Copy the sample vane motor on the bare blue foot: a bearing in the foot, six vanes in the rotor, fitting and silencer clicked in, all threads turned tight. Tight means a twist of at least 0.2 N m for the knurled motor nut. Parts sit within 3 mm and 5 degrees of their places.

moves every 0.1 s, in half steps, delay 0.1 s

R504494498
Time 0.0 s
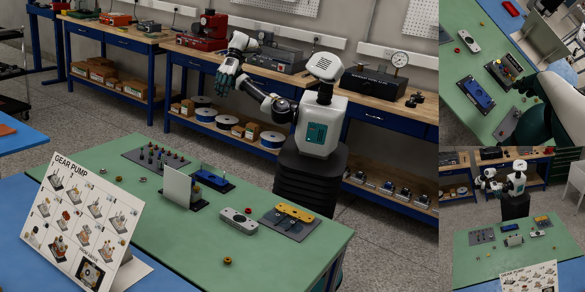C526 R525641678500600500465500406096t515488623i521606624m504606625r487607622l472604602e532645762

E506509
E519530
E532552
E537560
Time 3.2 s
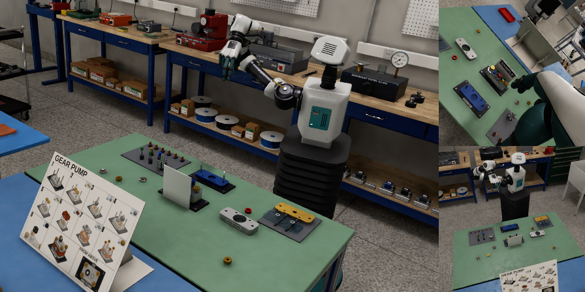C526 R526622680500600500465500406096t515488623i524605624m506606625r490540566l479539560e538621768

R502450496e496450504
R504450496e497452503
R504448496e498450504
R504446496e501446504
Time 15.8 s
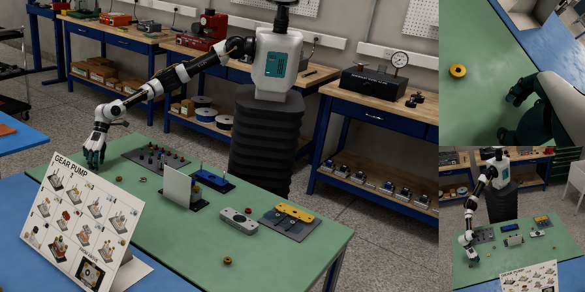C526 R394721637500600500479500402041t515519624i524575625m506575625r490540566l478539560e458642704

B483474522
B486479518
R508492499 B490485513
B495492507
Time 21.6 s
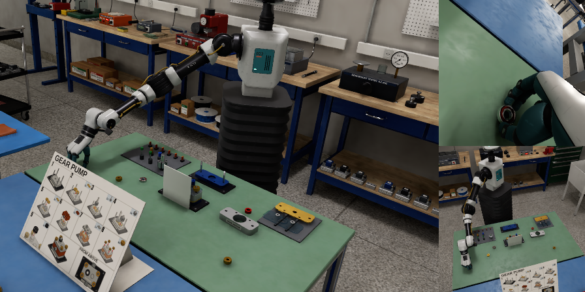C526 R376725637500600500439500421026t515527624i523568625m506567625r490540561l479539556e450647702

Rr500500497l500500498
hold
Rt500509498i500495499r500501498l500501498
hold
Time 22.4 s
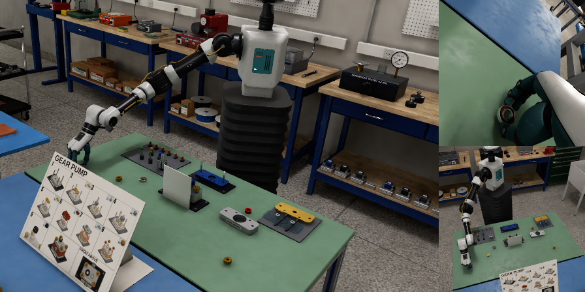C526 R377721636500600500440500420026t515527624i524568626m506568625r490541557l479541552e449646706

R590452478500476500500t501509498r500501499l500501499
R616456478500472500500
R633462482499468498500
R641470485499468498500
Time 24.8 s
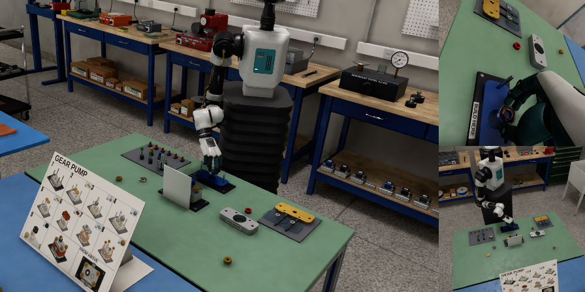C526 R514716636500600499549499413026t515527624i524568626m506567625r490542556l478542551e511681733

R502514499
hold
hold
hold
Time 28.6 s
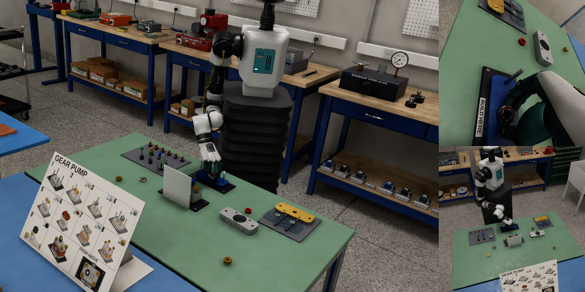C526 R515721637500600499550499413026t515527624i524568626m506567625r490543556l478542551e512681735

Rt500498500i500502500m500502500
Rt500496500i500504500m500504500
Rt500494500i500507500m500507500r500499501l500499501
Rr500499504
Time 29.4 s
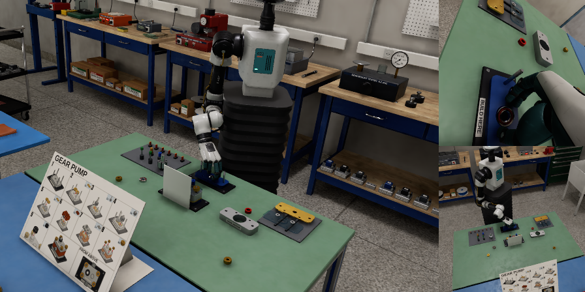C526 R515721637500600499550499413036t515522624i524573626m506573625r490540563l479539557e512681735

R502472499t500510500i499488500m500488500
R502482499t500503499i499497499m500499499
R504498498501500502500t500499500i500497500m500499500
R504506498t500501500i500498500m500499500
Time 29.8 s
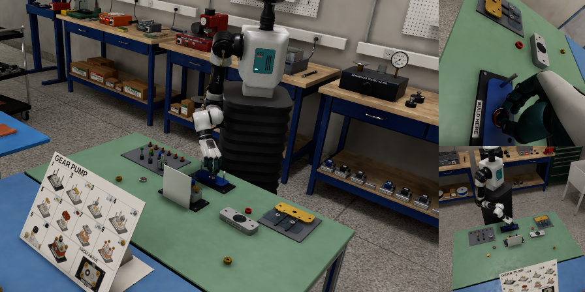C526 R514717637500600499550499413013t515533624i523560625m506562625r490540566l479539559e512681734

R504510498t500506498i500495499m500495499r500500498l500500499
R502510499t500501500i500499500m500499500r500500499
R502512499t500502500i500499500m500499500r499500500l501500500
R502512499t500497501i500502500r500500501l500500501
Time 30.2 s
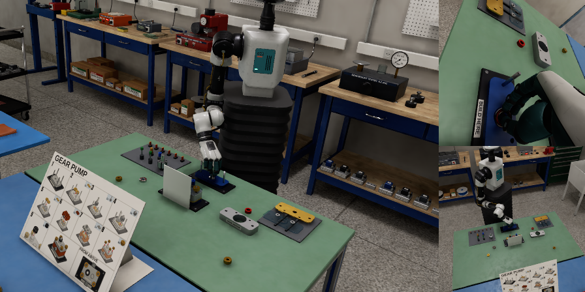C526 R515719637499600499550500413007t515536623i524557625m506559624r490540565l479539559e513681734

R502512499t500501500i500500499
R502516499t500500501i500502500m500500501
R501516502i500503501
hold
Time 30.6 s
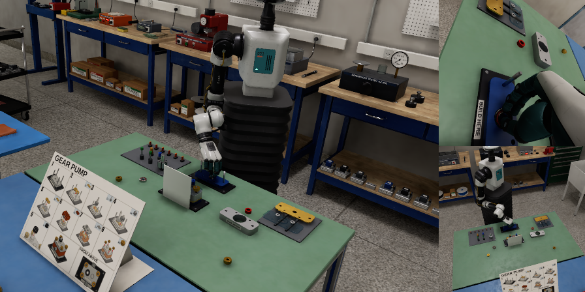C526 R515720636499600498550498413007t515535624i523556624m506557623r490540566l478539560e513681734

Ri501505502m500502503
Rt500500499i501506502m500503503
Rm500503503
Ri500501501m500501500
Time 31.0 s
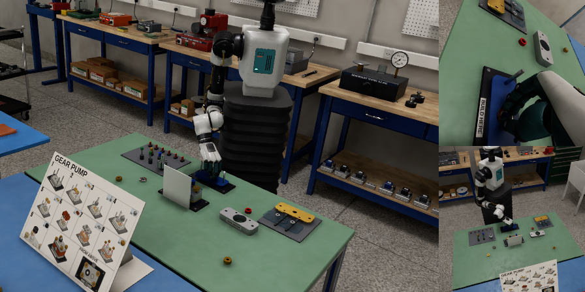C526 R515721637499600498550499413010t515535625i524560625m506559626r490540566l478539560e513681735

Rt500498500i500503501m500502500
R502490499t500486500i501517500m500516499
R502470499t500474501i500532499m500523500
R501446497t500473500i499531498m500527499
R503428497i499515499m500516500
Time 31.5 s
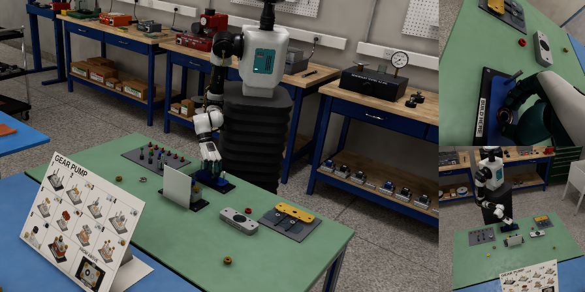C526 R515719637499600499550499413035t515523625i524574626m506572625r490540566l478539560e513681734

R504422498i500502500
R504424498
R502446499
R501472497
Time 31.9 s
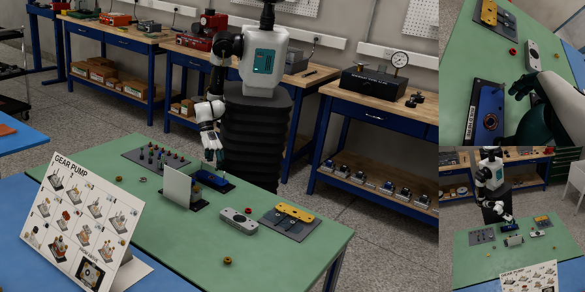C526 R515706637499600499549499413068t515505624i524589625m506588625r490540566l478539560e512681731

R502492499
hold
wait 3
B498503506
B493510519
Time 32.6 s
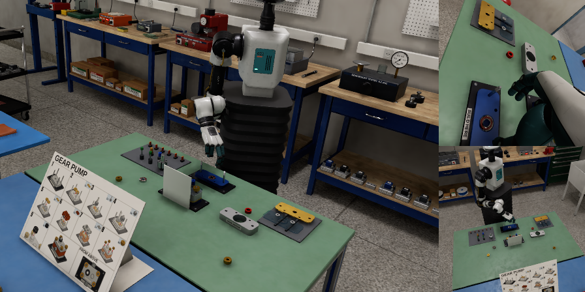C526 R515702637499600499550499413068t515505624i524589625m506588625r490540566l478539560e512682730

B487519536
B482528551
R510494505498500501500 B477534562
B474538570
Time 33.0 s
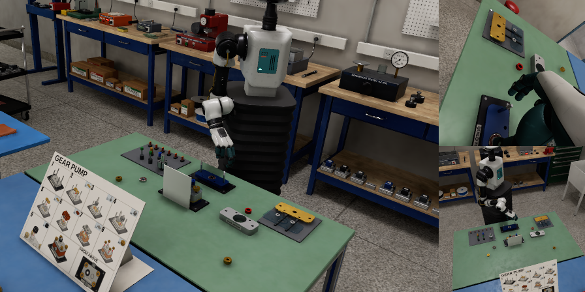C526 R529703637500600499557500418068t515505624i524589625m506588625r490540566l478539560e519682730

B473538572
B474536569
B477532561
B482526550
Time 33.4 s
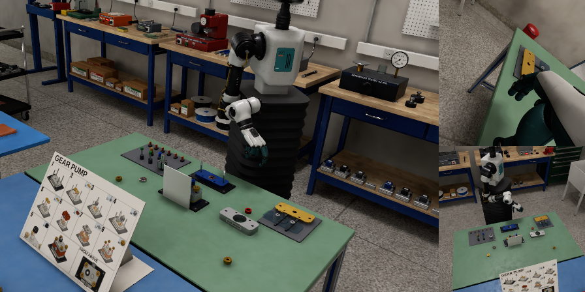C526 R562702644499600498572499431068t515505624i524589625m506588625r490540566l478539560e531682732

B488518534
B495508515
hold
hold
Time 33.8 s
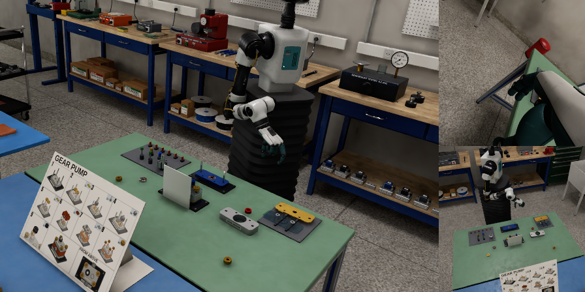C526 R578702650500600498579499439068t515505624i524589625m506588625r490540566l478539560e538682734

hold
hold
hold
hold
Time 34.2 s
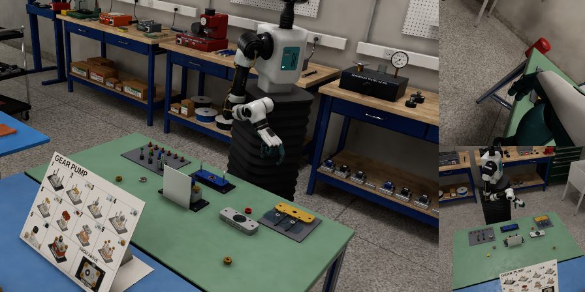C526 R576702649500600498579499439068t515505624i524589625m506588625r490540566l478539560e537682734

hold
hold
R494490476500514500500
R488482450500530500500
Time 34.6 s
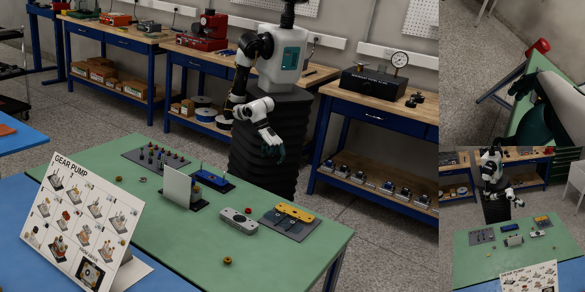C526 R577702649500600498579499439068t515505624i524589625m506588625r490540566l478539560e538682734

R490476416500546500500
R498478396500556500500
R508484376500566500500
R518490366500574500500
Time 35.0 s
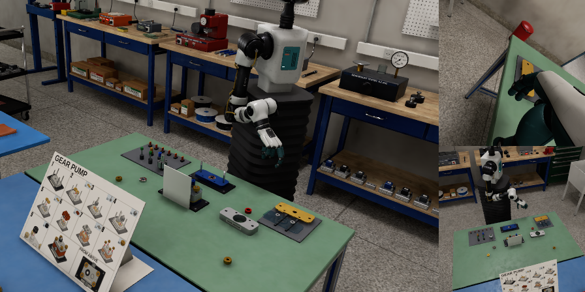C526 R575699636500600499561499421068t515505624i524589625m506588625r490540566l478539560e541683725

R528498360500576502500
R534508366500576502500
R540518372500574502500
R542526384498570500500
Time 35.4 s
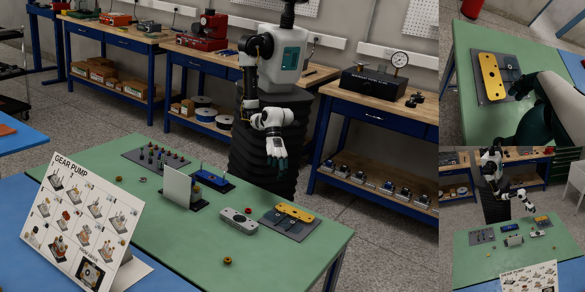C526 R579699610500600500516500401068t515505624i524589625m506588625r490540566l478539560e560680706

R546534402498562500500
R546544420498558500500
R546550438498552502500
R544556458498548502500
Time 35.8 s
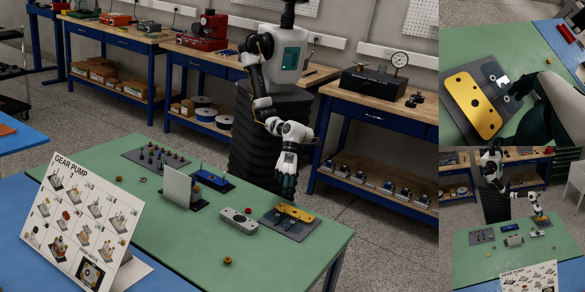C526 R587706590500600501474501404068t515505624i524589625m506588625r490540566l478539560e572671690

R540560478498544500500
R532556494498536500500
R522544504498524500500
R512524506498512500500
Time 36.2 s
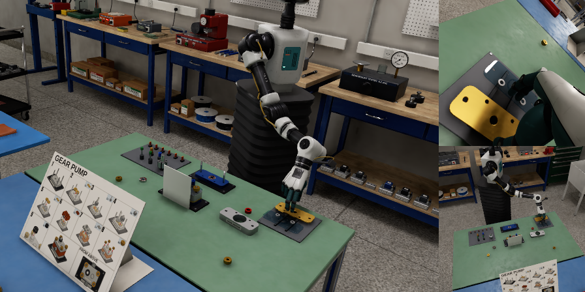C526 R594717584500600501447500415068t515505624i524589625m506588625r490540566l478539560e580663681

hold
hold
hold
hold
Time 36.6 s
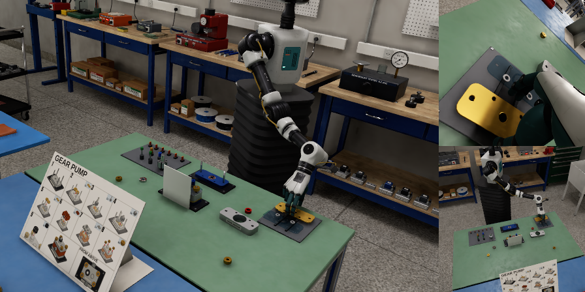C526 R595721584500600500442500418068t515505624i524589625m506588625r490540566l478539560e581661680

hold
R502496504
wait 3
R500502502
R500508502
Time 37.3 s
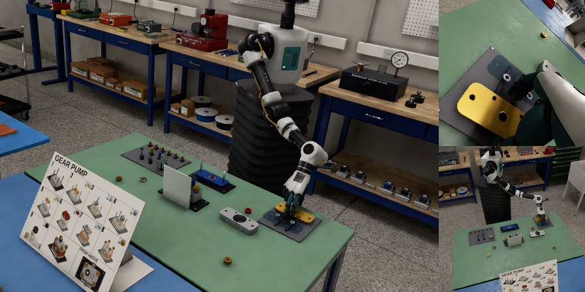C526 R595721585500600500442500418068t515505624i524589625m506588625r490540566l478539560e581661680

R500514502
R500516502
R500514502
R500508502
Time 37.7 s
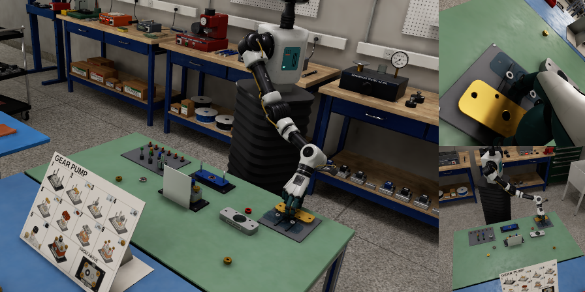C526 R595724585500600500442500418068t515505624i524589625m506588625r490540566l478539560e581661679

hold
R502498504
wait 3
Rt500507500i500494500m500495500
hold
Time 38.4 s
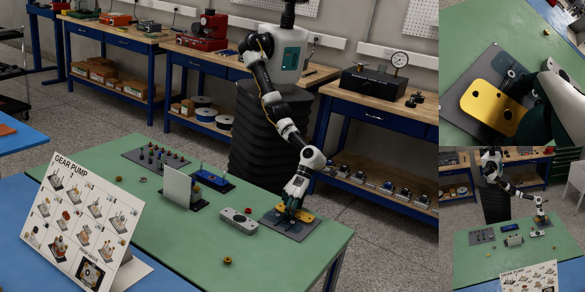C526 R595725585500600500442500418068t515505624i524588625m506589625r490540566l478539560e581661679

Ri500494500m500495500
Rt500505500i500495500m500495500
Rt500499500i500495500m500495500
Rt500499500i500500501m500495500
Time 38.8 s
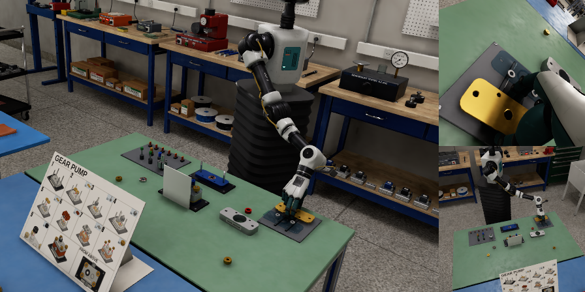C526 R595725585500600500442500418056t515511624i524582625m507583626r490540566l478539560e581661679

Rm499494500
Rt500502500i500499500m499499500
Rt500510500i499494499m499496499r500500499l501500499
Rt501519499i499490499m500492498r500500497l501500497
Rt501523497i499489499m500488497
R500488502r500500497l501500497
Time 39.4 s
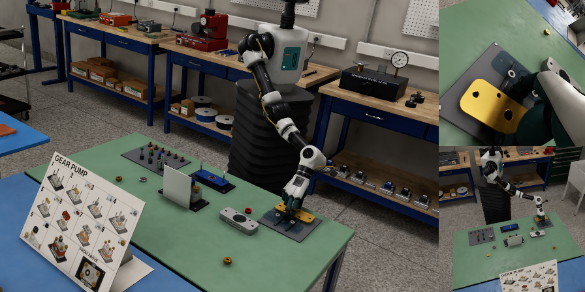C526 R595725585500600500442500418053t515512625i524580626m507581626r490540564l479539558e581661679

R500480502t501522496i499487498m499487497r500500497l501500497
R500472502
R502470502r500500497l500500498
R502476502m500488497r500500497l500500498
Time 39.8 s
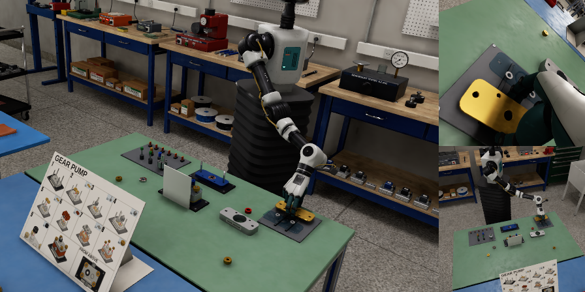C526 R595722585500600500442500418052t515512624i524580625m506580625r490540561l480539555e581661680

R502482502
R500490502
Rt501523496i499489498m499489497r499501498l500501499
hold
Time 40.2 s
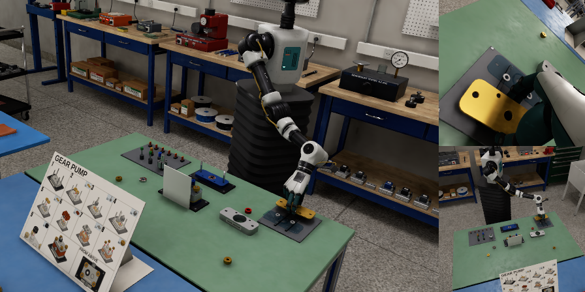C526 R595721585500600500442500418052t515512624i524580625m507580625r491540558l479539553e581662680

R492482506
R478460516i499489499r500502499l500501499
R456442530
R434434546500502498500
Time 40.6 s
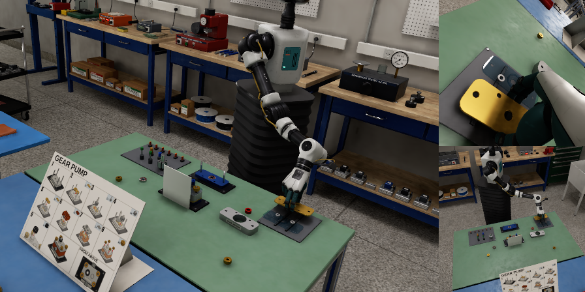C526 R593717586500600500442500418052t515512624i523580625m506580625r490541557l478541552e580663682

R414436560
R396442570502502500500
R384450578
R378460580502502500500
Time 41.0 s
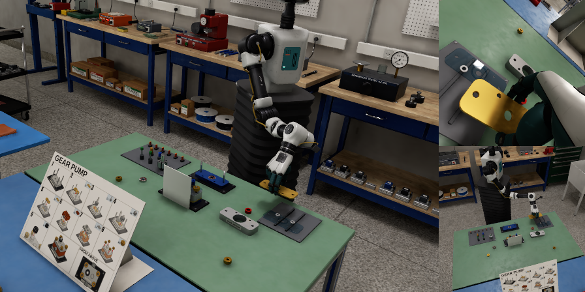C526 R575706597501600500441501419052t515512624i523580625m506580625r490542556l478541551e572673693

R376468582502502500500
R376476582502502500500
R374482582502502500500
R372488584
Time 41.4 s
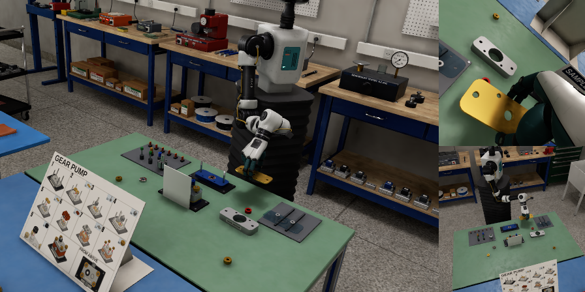C526 R552701613501600501441501420052t515512624i523580625m506580625r490542556l478541551e552680704

R378494580502502500500
R388500576
R400504566502502500500
R414510558
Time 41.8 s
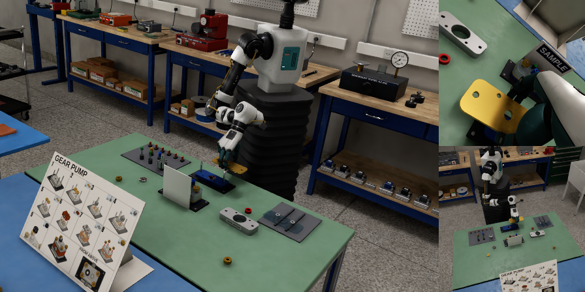C526 R528701627502600501440502420052t515512624i523580625m506580625r490542556l478541551e517676717

R430516548502502500500
R454524534
R472526522
R488518510
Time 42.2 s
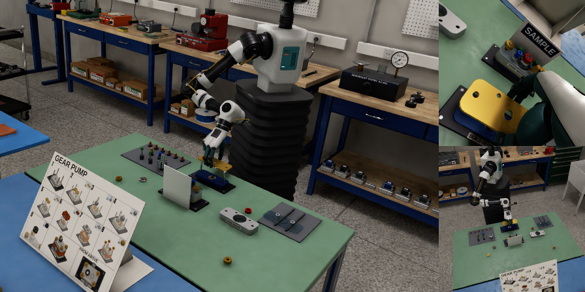C526 R515706636502600502439503421052t515512624i523580625m506580625r490542556l478541551e487656723

hold
hold
hold
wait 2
R504498498
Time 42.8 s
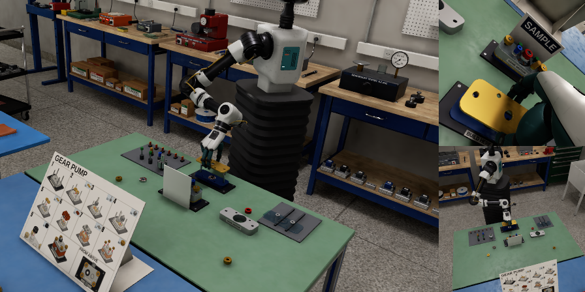C526 R514707637502600502439503421052t515512624i523580625m506580625r490542556l478541551e485654724

R506498496
hold
hold
hold
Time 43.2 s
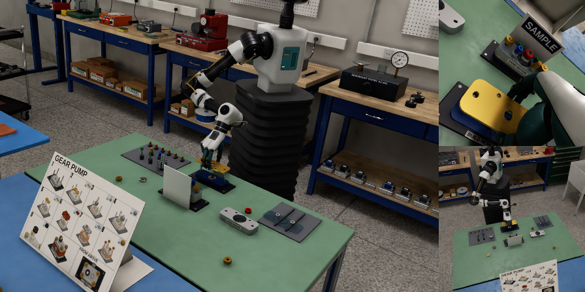C526 R514708637502600502439503421052t515512624i523580625m506580625r490542556l478541551e486655724

R502496500
hold
R504498500498500500500
R504502500
R504506500
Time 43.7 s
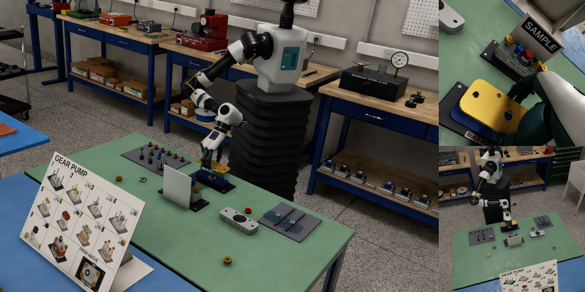C526 R514708637502600502439503421052t515512624i523580625m506580625r490542556l478541551e486655725

R504508500
R504508500
R504506500
R502506498
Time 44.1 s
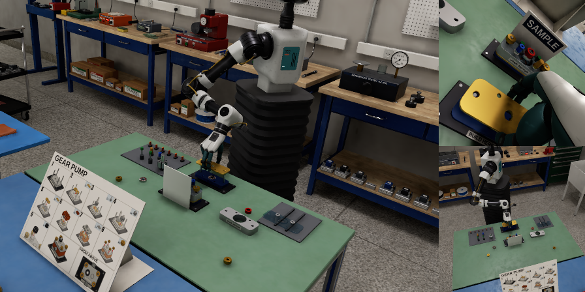C526 R514710637502600501439502421052t515512624i523580625m506580625r490542556l478541551e488657726

hold
hold
R504496500
hold
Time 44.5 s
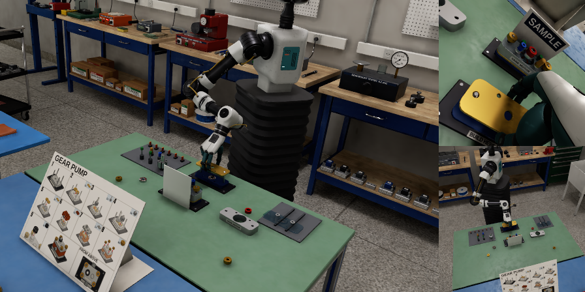C526 R514711637502600501439502421052t515512624i523580625m506580625r490542556l478541551e489659727

hold
R504504500
R504516500
R504528500
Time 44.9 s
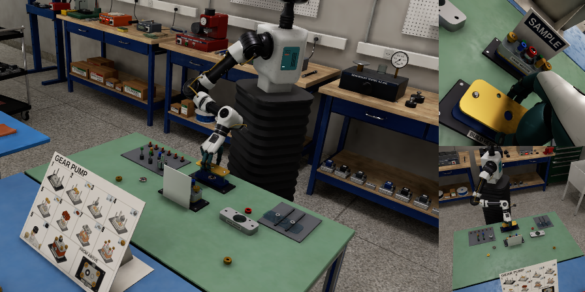C526 R514712637502600501439502421052t515512624i523580625m506580625r490542556l478541551e490659727

R502532500
R502532500
R502530500
R502524498
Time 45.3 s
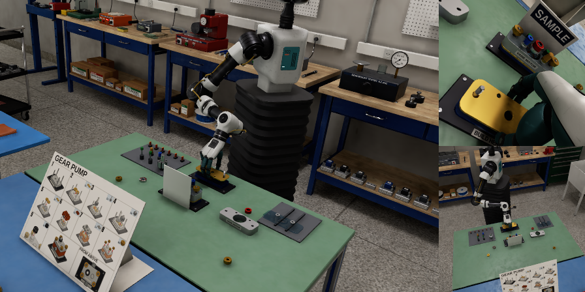C526 R514718637502600502439502421052t515512624i523580625m506580625r490542556l478541551e495664730

R502518500
hold
R502500500
Rt500523496m500489498r500501499l500501500
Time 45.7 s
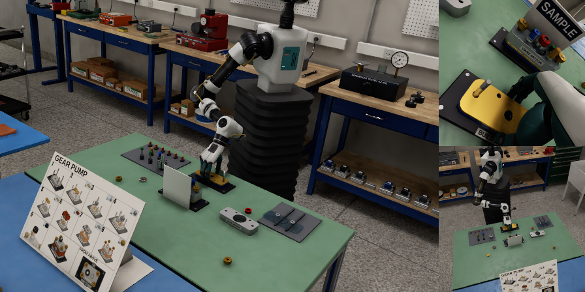C526 R514722637502600501439502421052t515512624i523580625m506580625r490542556l478541551e498666731

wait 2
R502498500t500516498i500492499m500492499
Rt500505500i500498500m500498500
Rt500499500i500501500m500501500
Rt500497500i500503500m500503500
Rt500495500i500505500m500505500r500499501l500499501
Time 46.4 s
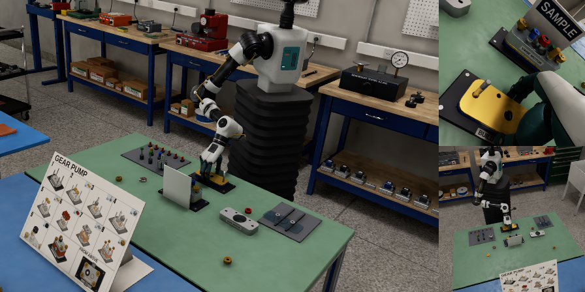C526 R514722637502600501439502421055t514511624i524581625m506581626r490543556l478542551e498666731

Rt500495500i500507500m500506500r500497503l501498503
Ri500504500r500498506l501497504
R504496500t501499500r500499504l501499505
R504484500r500500503
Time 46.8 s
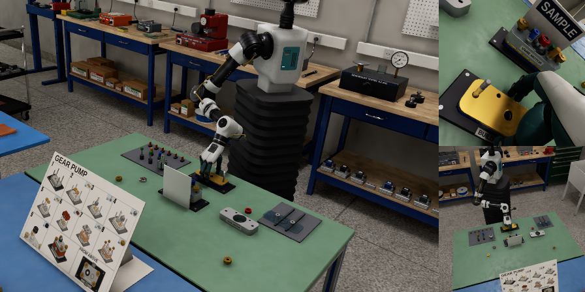C526 R514722637502600501439502421066t514506624i524587625m506587626r490540559l478540554e498666731

R504464500r500500502l500500502
R502442498r500500502l500500502
R502428498r500500502
R502424498r500500502l500500502
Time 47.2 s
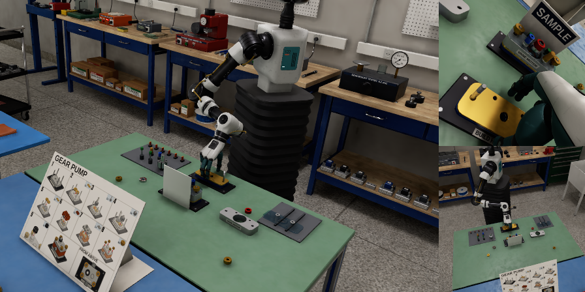C526 R514717637502600501439502421066t515506624i524587625m506588626r490540562l478539557e494663729

R502426500r500500502
R504444500r500500502
hold
hold
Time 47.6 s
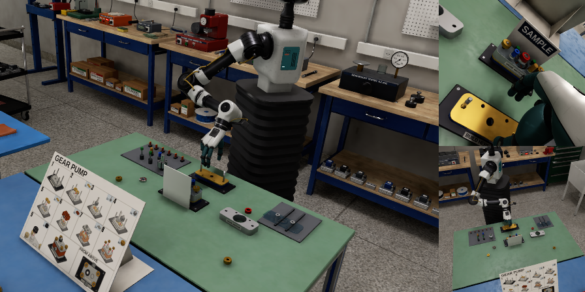C526 R514704637502600501439502421066t515506624i524587625m506588626r490540565l478539559e481649722

R504498498
hold
hold
B501500501
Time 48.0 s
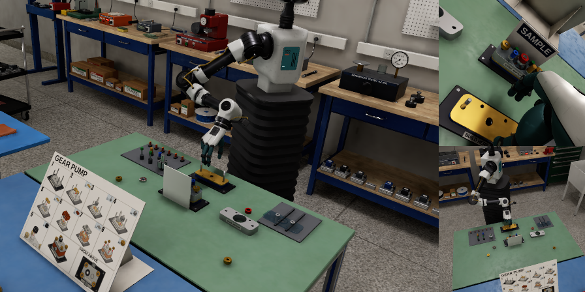C526 R514703637502600501439502421066t515506624i524587625m506588626r490540565l478539559e480648721

B507498505
B516496512
B526494521
B535492528
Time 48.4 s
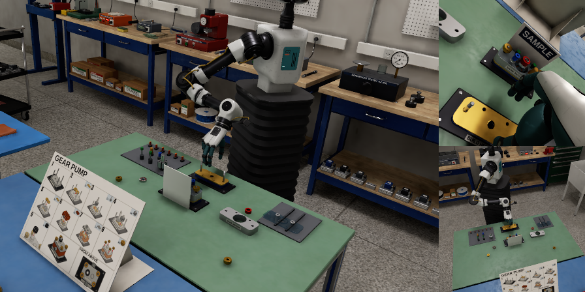C526 R516703634502600501440502420066t515506624i524587625m506588626r490540565l478539559e481648716

B543490534
B548488538
B551488540
B551488540
